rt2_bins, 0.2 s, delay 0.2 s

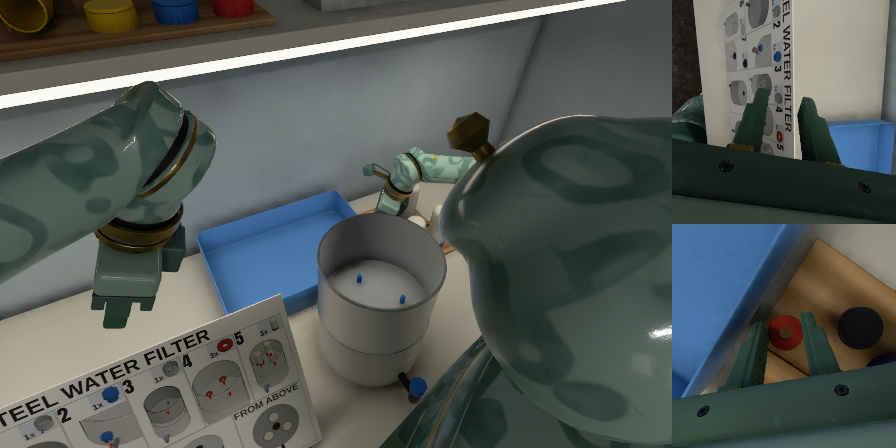R 570 -419 58, 29 18 -94, 53 -85 0, 31. L 416 192 431, 26 33 -91, 88 -46 9, 28. Base. Camera 91 196 784, 51 -51 -69, -68 -73 3

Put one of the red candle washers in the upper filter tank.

0 126 130 170 128 128 128 191 128 128 128 128 128 128 190 128 128 128
